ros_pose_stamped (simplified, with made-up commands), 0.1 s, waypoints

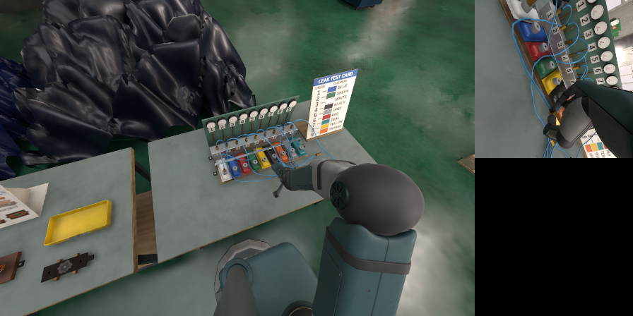R 288 475 891, 41 -4 -91, -11 99 -9, 3, tips 17 35 107, 18 59 107, 7 45 62. Base. Head 70 60. Camera -37 236 1643, 17 47 -87, 94 -34 0
pose: {position: {x: 0.2883, y: 0.4750, z: 0.8910}, orientation: {x: -0.065, y: 0.976, z: -0.034, w: 0.206}}
gripper: {position: 0.0027}
thumb: {thumb_x: 0.0175, thumb_y: 0.0345, thumb_z: 0.1065}
index: {index_x: 0.0183, index_y: 0.0592, index_z: 0.1068}
middle: {middle_x: 0.0065, middle_y: 0.0452, middle_z: 0.0619}
base: {forward: 0.0000, left: 0.0000, turn_left: 0.000}
head: {pan: 1.226, tilt: 1.046}

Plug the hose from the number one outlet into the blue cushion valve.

pose: {position: {x: 0.2694, y: 0.4818, z: 0.9110}, orientation: {x: 0.015, y: 0.987, z: 0.014, w: 0.162}}
gripper: {position: 0.0000}
thumb: {thumb_x: 0.0185, thumb_y: 0.0439, thumb_z: 0.1013}
index: {index_x: 0.0193, index_y: 0.0511, index_z: 0.1033}
middle: {middle_x: 0.0065, middle_y: 0.0445, middle_z: 0.0629}
head: {pan: 1.215, tilt: 1.044}
